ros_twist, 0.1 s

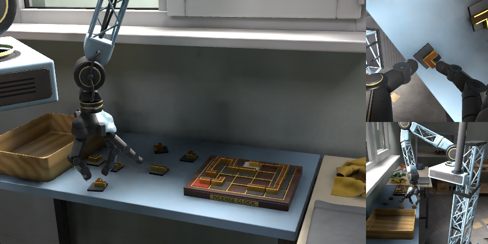R 345 216 56, -3 0 -100, 100 7 -3, 31, tips 0 -28 176, 30 125 157, 0 26 178, -30 123 159. Camera -61 -992 624, 47 82 -33, 86 -51 -3

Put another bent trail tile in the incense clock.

twist: {linear: {x: 0.004, y: 0.003, z: -0.025}, angular: {x: 0.00, y: 0.00, z: 0.00}}
gripper: {position: 0.031}
thumb: {thumb_x: 0.000, thumb_y: 0.000, thumb_z: 0.000}
index: {index_x: 0.000, index_y: 0.000, index_z: 0.000}
middle: {middle_x: 0.000, middle_y: 0.000, middle_z: 0.000}
ring: {ring_x: 0.000, ring_y: 0.000, ring_z: 0.000}
